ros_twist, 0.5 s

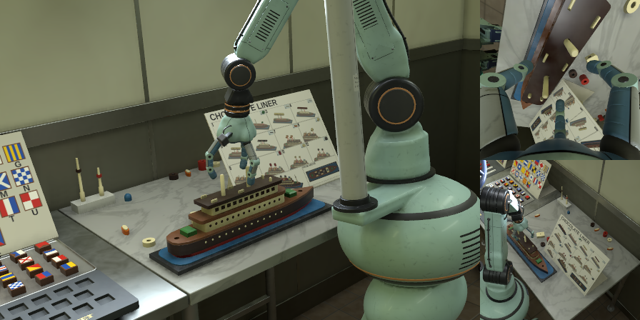R 267 239 985, 12 1 -99, 99 1 12, 93, tips 0 -55 147, 47 27 147, -47 27 147. Base. Camera -776 1048 1430, 75 -59 -30, -63 -77 -6

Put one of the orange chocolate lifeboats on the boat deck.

twist: {linear: {x: 0.012, y: 0.006, z: 0.007}, angular: {x: -0.02, y: 0.01, z: 0.02}}
gripper: {position: 0.080}
thumb: {thumb_x: 0.000, thumb_y: 0.024, thumb_z: 0.000}
index: {index_x: -0.018, index_y: -0.012, index_z: 0.000}
middle: {middle_x: 0.020, middle_y: -0.012, middle_z: 0.000}
cmd_vel: {linear: {x: 0.000, y: 0.000}, angular: {z: 0.000}}
